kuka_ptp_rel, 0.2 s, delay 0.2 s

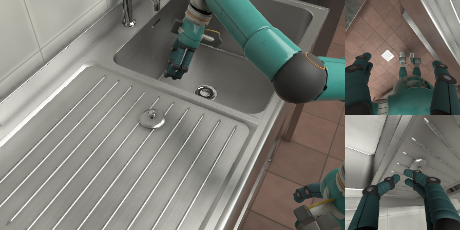R joints 155 9 97 104 86 95 21, 533 -401 371, 43 7 -90, 16 97 16, 8, tips 0 -14 145, 12 11 146, -12 12 146. L joints 158 65 -80 95 -53 109 -20, 439 124 450, 0 0 -100, 0 -100 0, 126, tips 0 75 145, 12 -74 147, -12 -74 147. Torso joints 291. Camera 734 297 1007, -19 -64 -74, -96 28 0

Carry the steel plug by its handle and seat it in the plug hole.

R: PTP_REL {A1 -1.52, A2 -2.28, A3 0.14, A4 -4.78, A5 -0.87, A6 0.33, A7 8.12}
R: GRIP(43.2)
L: PTP_REL {A1 0.03, A2 -0.02, A3 0.01, A4 0.02, A5 0.02, A6 0.00, A7 0.05}
